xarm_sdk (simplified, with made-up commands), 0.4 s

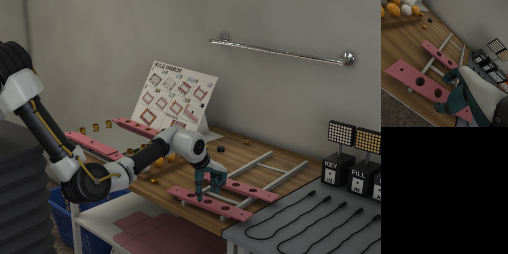R 514 -386 57, -1 0 -100, 100 0 -1, 57, tips 15 11 125, 24 82 125, 6 83 126, -10 40 66, -21 39 60. Base. Camera -616 -1256 779, 73 60 -34, 64 -77 -1
arm.set_servo_cartesian([513.8, -386.5, 57.5, -179.7, -0.1, 90.3])
arm.set_gripper_position(505)
arm.move_thumb(15.3, 10.6, 124.5)
arm.move_index(23.8, 82.3, 125.2)
arm.move_middle(6.3, 83.0, 125.8)
arm.move_ring(-9.8, 40.0, 65.7)
arm.move_little(-21.5, 38.9, 59.5)
base.move(0.0, 0.0, 0.0)

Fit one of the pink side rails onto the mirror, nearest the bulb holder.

arm.set_servo_cartesian([513.4, -386.4, 31.4, -179.8, -0.1, 90.3])
arm.set_gripper_position(504)
arm.move_thumb(15.2, 10.7, 124.5)
arm.move_index(23.8, 82.1, 125.2)
arm.move_middle(6.3, 82.8, 125.8)
arm.move_ring(-9.8, 40.0, 65.8)
arm.move_little(-21.0, 39.0, 59.7)
